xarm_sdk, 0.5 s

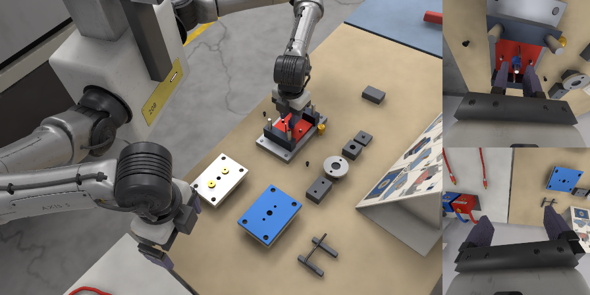R 387 -409 370, 0 0 -100, 0 100 0, 94. L 413 119 84, 0 0 -100, 95 -32 0, 29. Base. Camera 650 -594 967, -35 49 -80, 90 40 -15
right.set_servo_cartesian([387.4, -408.6, 370.0, 180.0, 0.0, -180.0])
right.set_gripper_position(850)
left.set_servo_cartesian([413.3, 119.3, 84.5, 179.8, -0.1, 71.3])
left.set_gripper_position(260)
base.move(0.0, 0.0, 0.0)

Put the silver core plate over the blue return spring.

right.set_servo_cartesian([387.6, -408.5, 370.0, 180.0, 0.0, -180.0])
left.set_servo_cartesian([375.8, 51.9, 124.2, 180.0, 0.2, 45.7])
left.set_gripper_position(639)
